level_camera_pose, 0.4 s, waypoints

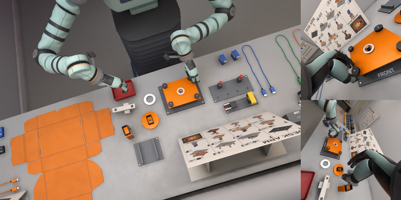R -261 882 373, -1 100 1, 96 1 -29, 30, tips 13 18 105, 18 61 105, 4 60 105. L 30 1056 479, -1 100 0, -53 -1 85, 29, tips 12 -17 105, 17 -59 105, 4 -59 105. Base. Camera 1124, -14 93 33, 99 15 0
R435721343499600501596501471030t500500500i500500500m500500500 L508764370499600500447499585029t500500500i500500500m500500500 B500500500

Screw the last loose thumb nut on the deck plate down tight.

Rt501499500 L507765370500600500435500576022t501500500i500508500m500508500
